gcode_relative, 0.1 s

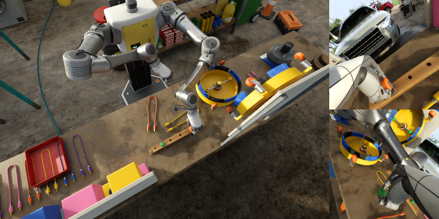R 470 7 192, 0 0 -100, 86 51 0, 10, tips 16 32 134, 16 69 136, 7 48 68, -11 46 60. L 788 17 73, 0 1 -100, -100 1 0, 19, tips 14 -25 134, 16 -73 135, 7 -47 76, -11 -43 68. Base. Camera 1004 -290 1024, -39 21 -90, 47 88 0

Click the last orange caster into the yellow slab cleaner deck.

T1 G91 G1 X0.0 Y0.0 Z0.0 A0.0 B0.0 C0.0 S0.0
T2 G91 G1 X-0.1 Y-1.0 Z2.8 A0.0 B0.0 C0.0 S3.9
T2 M100 (thumb) 0.0 -0.1 -1.0
T2 M100 (index) 0.4 1.0 0.3
T2 M100 (middle) 0.0 0.0 -1.0
